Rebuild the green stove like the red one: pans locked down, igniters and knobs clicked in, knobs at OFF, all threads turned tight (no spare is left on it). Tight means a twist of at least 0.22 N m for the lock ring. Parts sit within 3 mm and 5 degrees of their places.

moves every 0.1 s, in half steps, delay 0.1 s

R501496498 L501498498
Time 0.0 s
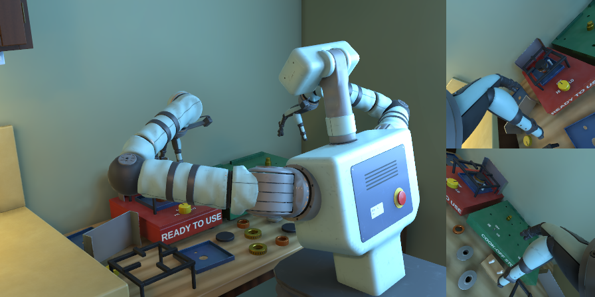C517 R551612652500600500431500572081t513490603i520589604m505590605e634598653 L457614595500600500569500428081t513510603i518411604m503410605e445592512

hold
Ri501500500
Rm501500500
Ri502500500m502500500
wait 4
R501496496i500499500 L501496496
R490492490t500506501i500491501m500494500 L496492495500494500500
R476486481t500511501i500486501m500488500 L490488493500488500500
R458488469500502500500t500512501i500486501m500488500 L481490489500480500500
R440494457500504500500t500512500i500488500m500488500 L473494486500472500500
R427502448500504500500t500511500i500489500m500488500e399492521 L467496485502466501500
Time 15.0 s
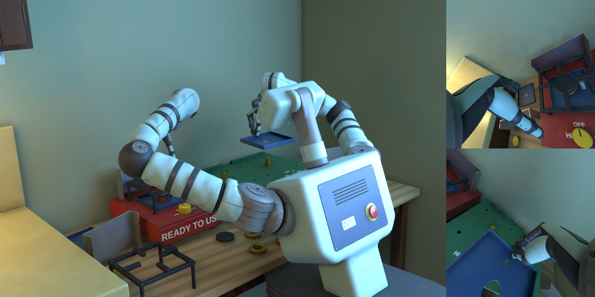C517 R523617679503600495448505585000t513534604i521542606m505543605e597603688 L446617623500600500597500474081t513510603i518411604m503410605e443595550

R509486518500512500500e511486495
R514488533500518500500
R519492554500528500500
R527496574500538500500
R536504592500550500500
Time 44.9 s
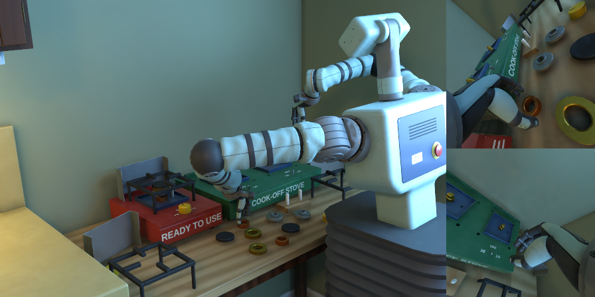C517 R563615692500600500466500594016t512525604i520554605m505553605e636564707 L508676635501600503466503406054t513495605i520428605m505428605e487596550

L504512498t500496500i500505500m500505500
Lt500496500i500505500m500505500
L503498499t500496500i500505500m500505500
Lt500496500i500505500m500505500
Lt500496500i500505500m500505500
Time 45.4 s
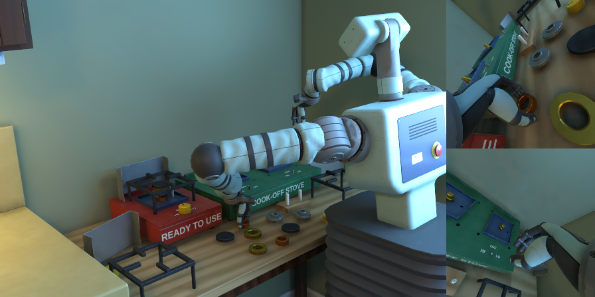C517 R563615692500600500466500594016t512525604i520554605m505553605e636564708 L509679635501600503466503406041t513489605i520435605m505435605e487598551

Lt500496500i500505500m500505500
Lt500496500i500505500m501500500
Lt500495500i500502500m500501500
Lt501488498i499504499m500505498
Lt502481496i499508498m500509497
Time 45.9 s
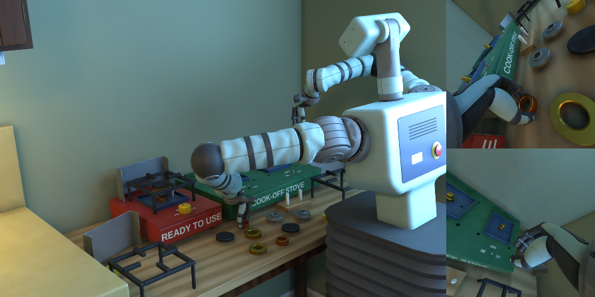C517 R563615692500600500466500594016t512525604i520554605m505553605e636564708 L509679635501600503466503406034t513485605i520439605m505438605e487598551

Lt502481496m500509497
Lt502480495i499511497m500511497
Li499511498
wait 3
L503486499
L503476499
L503460499
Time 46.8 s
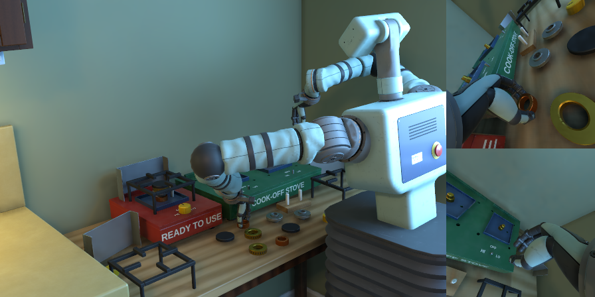C517 R563615692500600500466500594016t512525604i520554605m505553605e636564707 L509678635501600503466503406033t513485604i521439605m505439605e487598550

L503444499
L503418502500498500500
L500400507500492500500
L498410521500478500500
L495428535500466500500
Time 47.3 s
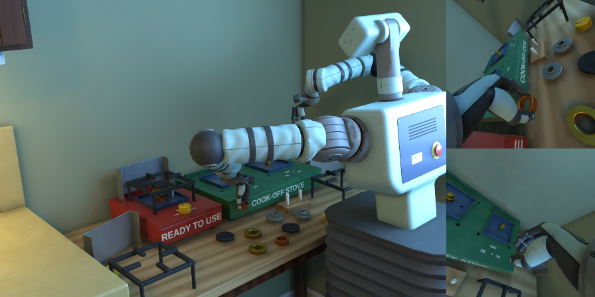C517 R563615692500600500466500594016t512525604i520554605m505553605e636564707 L508660636501600503469503405033t513485604i521439606m506439605e488588547

L490450546500458500500
L487466554500454500500
L486474563500450500500
L484478569502446501500
L483480578502440501500
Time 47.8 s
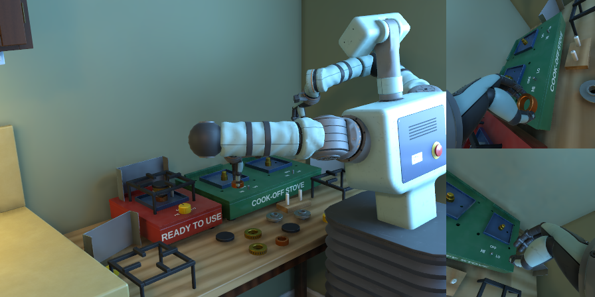C517 R563615692500600500466500594016t512525604i520554605m505553605e635564707 L505648649500600503508503400033t513485604i521439606m506439605e486586556

L483482582502436501500e505510603
L481486584502436501500e513506608
L482490580502438501500e523506612
L485496572500444500500
L487498566500450500500
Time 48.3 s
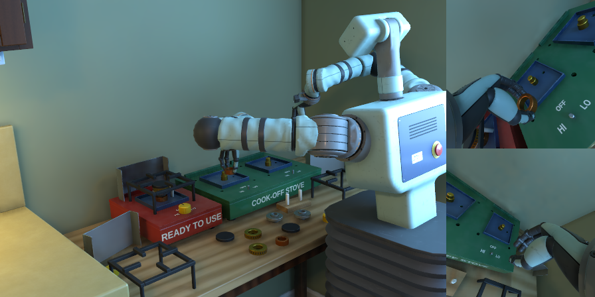C517 R563615692500600500466500594016t512525604i520554605m505553605e635564707 L499644672498600503562503422033t513485604i521439606m506439605e489588583

L488500557501454503500
L488502550501458503500
L491506545500464500500
L493510539500468500500
L495512525501476503500
